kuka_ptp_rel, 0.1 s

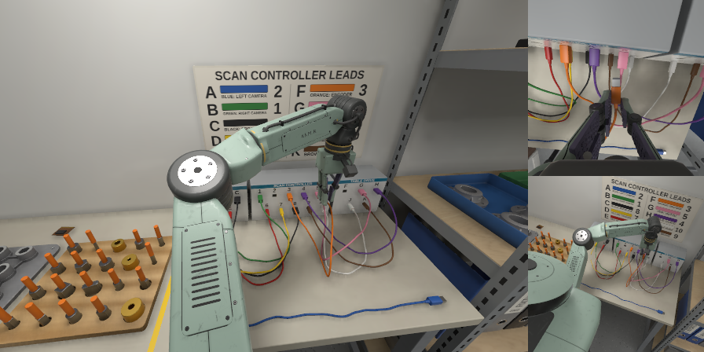R joints -16 114 83 80 -111 -100 -72, 723 -251 137, 3 1 -100, 9 -100 -1, 14. Torso joints 597. Base. Camera 246 -10 491, 86 -10 -49, -11 -99 0

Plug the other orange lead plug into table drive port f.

PTP_REL {A1 4.44, A2 -0.21, A3 1.23, A4 -3.95, A5 0.84, A6 -0.31, A7 1.51}
GRIP(0.0)
